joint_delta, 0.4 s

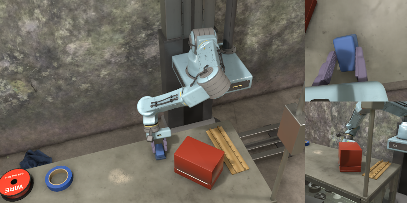R joints 11 75 -58 123 -35 -89 -110, 399 -340 30, 50 -4 -86, -8 -100 0, 40. Torso joints 494. Camera 1367 -521 1250, -71 14 -69, 25 96 -7

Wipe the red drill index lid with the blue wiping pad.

R501498496496494501504510
